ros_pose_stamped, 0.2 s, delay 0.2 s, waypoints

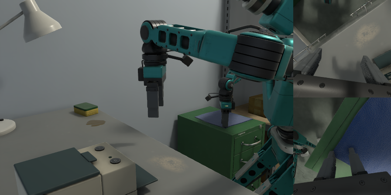R 202 -401 642, -1 0 -100, 2 -100 0, 33. L 460 264 928, 0 0 -100, 0 100 0, 94. Camera 346 1008 1161, 18 -95 -26, -98 -18 -3
right_pose: {position: {x: 0.2022, y: -0.4012, z: 0.6418}, orientation: {x: 1.000, y: 0.009, z: -0.003, w: 0.001}}
right_gripper: {position: 0.0331}
left_pose: {position: {x: 0.4599, y: 0.2643, z: 0.9282}, orientation: {x: 0.000, y: 1.000, z: 0.000, w: 0.000}}
left_gripper: {position: 0.0940}

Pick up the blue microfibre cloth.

right_pose: {position: {x: 0.2023, y: -0.4011, z: 0.6281}, orientation: {x: 1.000, y: 0.009, z: -0.002, w: 0.001}}
left_pose: {position: {x: 0.4598, y: 0.2646, z: 0.9277}, orientation: {x: 0.000, y: 1.000, z: 0.000, w: 0.000}}
